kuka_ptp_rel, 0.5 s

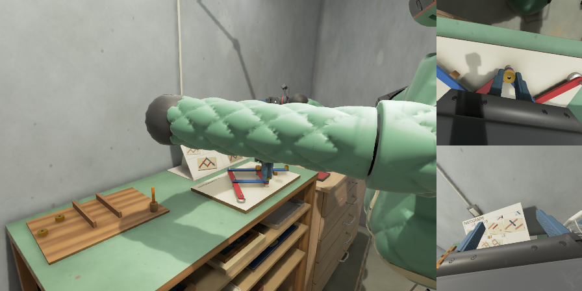R joints -28 57 47 127 49 -34 -146, 623 -667 1183, 100 -3 -7, -5 -97 -23, 110. L joints 92 -2 -100 107 -92 79 -95, 484 -298 938, 0 0 -100, 42 91 0, 23. Torso joints 684. Camera 308 676 1345, 35 -89 -28, -93 -37 0

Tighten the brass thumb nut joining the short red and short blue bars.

R: PTP_REL {A1 -0.26, A2 -0.78, A3 -0.77, A4 -0.08, A5 -0.62, A6 0.91, A7 -0.38}
L: PTP_REL {A1 -0.39, A2 -0.28, A3 -1.01, A4 -0.22, A5 -0.87, A6 -0.66, A7 -52.94}
L: GRIP(0.0)
SET_torso({t1 12.0})
